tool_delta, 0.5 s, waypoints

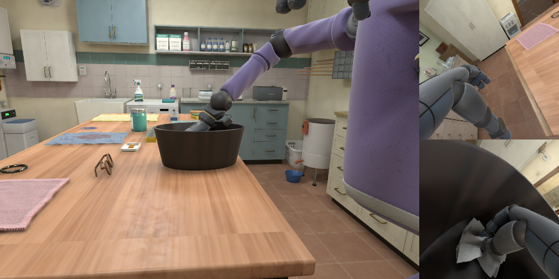R -51 248 800, -2 100 1, -94 -1 -34, 0, tips 17 31 107, 26 45 108, 7 45 108. L 127 -80 305, 0 100 0, 92 0 40, 83, tips 17 11 104, 26 -92 107, 7 -92 107. Camera 274, 0 23 97, 100 -2 0

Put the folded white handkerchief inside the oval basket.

R500499501500500500541t500479498i500525498m500522498 L500500500500500500500
